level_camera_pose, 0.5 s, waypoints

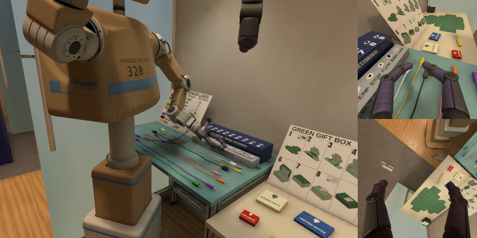R 81 -21 270, 0 100 0, 27 0 96, 126, tips 0 -74 146, 0 74 147. L 222 412 913, 79 45 -40, -45 -1 -90, 21, tips 0 19 146, 0 -18 147. Base. Camera 1352, 1 29 96, 100 -3 0
R520495317500600500527500596126t500500500i500500500 L555603478579545460455499410021t500500500i500500500 B500500500

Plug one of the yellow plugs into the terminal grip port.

L556617469591530471470500405021
